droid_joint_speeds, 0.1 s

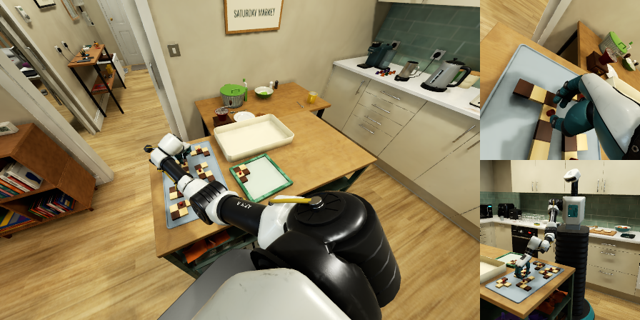R joints 46 -5 46 -28 -63 44, 669 -241 56, 0 0 -100, 82 -57 0, 20, tips 15 30 124, 24 65 125, 6 65 125, -10 40 66, -21 39 60. Torso joints 445. Base. Head -44 47. Camera 50 -58 668, 49 -47 -73, -70 -72 0

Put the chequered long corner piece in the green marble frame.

[0.01, 0.01, -0.27, -0.06, 0.23, 0.14, 0.83, 0.002, 0.002, 0.017, 0.000, -0.011, 0.005, 0.000, -0.025, 0.005, 0.000, 0.000, 0.000, 0.000, 0.000, 0.000, 0.000, 0.000, 0.000, 0.00, 0.00, 0.00]
